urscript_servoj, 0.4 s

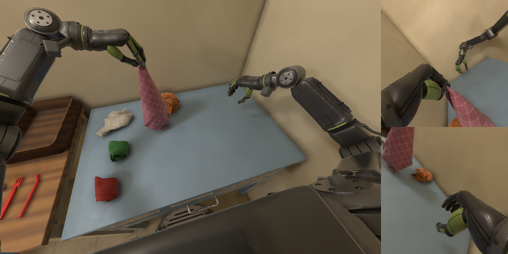R joints 25 66 -14 102 83 -56 -14, 513 -353 969, 21 13 -97, 84 48 25, 42, tips 15 18 124, 21 75 125, 4 75 125, -13 76 121, -27 78 109. L joints 84 27 -58 64 128 -72 -54, 559 26 1153, -1 -54 -84, -1 84 -54, 0, tips 13 -42 124, 22 -51 126, 5 -50 126, -13 -47 122, -28 -48 109. Torso joints 411. Base. Head -15 52. Camera 96 -21 1373, 59 -16 -79, -26 -97 0
servoj([0.4385, 1.1558, -0.2474, 1.7844, 1.4449, -0.9819, -0.2411]) # right
rq_move(143) # right
set_thumb([0.015, 0.018, 0.124]) # right
set_index([0.021, 0.075, 0.125]) # right
set_middle([0.004, 0.075, 0.125]) # right
set_ring([-0.013, 0.076, 0.121]) # right
set_little([-0.027, 0.078, 0.109]) # right
servoj([1.4697, 0.4679, -1.0079, 1.1175, 2.2344, -1.2506, -0.9480]) # left
rq_move(255) # left
set_thumb([0.013, -0.042, 0.124]) # left
set_index([0.022, -0.051, 0.126]) # left
set_middle([0.005, -0.050, 0.126]) # left
set_ring([-0.013, -0.047, 0.122]) # left
set_little([-0.028, -0.048, 0.109]) # left
set_torso([0.411])
set_base([0.000, 0.000, 0.0000])
set_head([-0.2632, 0.9090])

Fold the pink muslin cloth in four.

servoj([0.4943, 1.1484, -0.2707, 1.7266, 1.4267, -1.0265, -0.2399]) # right
set_index([0.021, 0.076, 0.125]) # right
set_middle([0.004, 0.076, 0.125]) # right
set_ring([-0.012, 0.076, 0.121]) # right
servoj([1.4182, 0.4893, -1.0524, 1.2403, 2.1779, -1.1820, -0.9184]) # left
rq_move(254) # left
set_thumb([0.022, -0.084, 0.098]) # left
set_index([0.017, -0.023, 0.110]) # left
set_middle([0.005, -0.035, 0.117]) # left
set_base([0.000, 0.000, -0.0003])
set_head([-0.2646, 0.9090])
